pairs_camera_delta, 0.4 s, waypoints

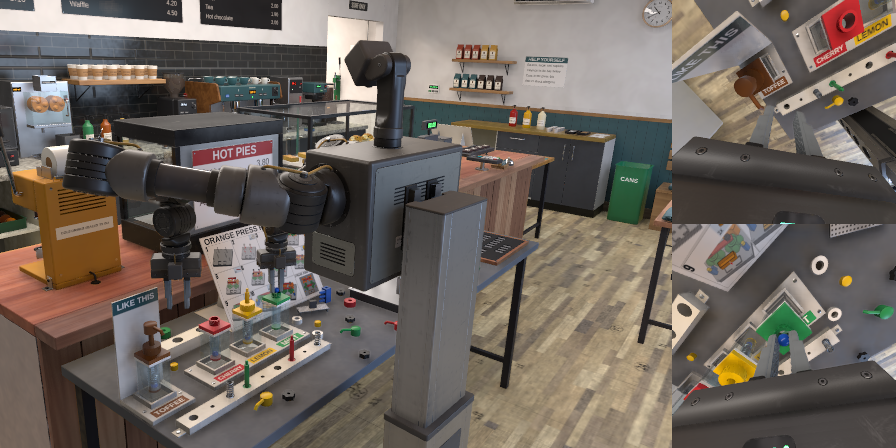R -181 192 1706, -3 96 29, 92 -8 38, 15. L -377 188 1342, -4 96 29, 98 -1 18, 28. Base. Camera 856, 3 -96 -29

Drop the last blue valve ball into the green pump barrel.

R: position x=+0 y=+0 z=+0 rotation rx=+0.0 ry=-0.5 rz=-0.2 grip=+15 | L: position x=+0 y=+0 z=+0 | base forward=+0 left=+0 turn_left=+0.0
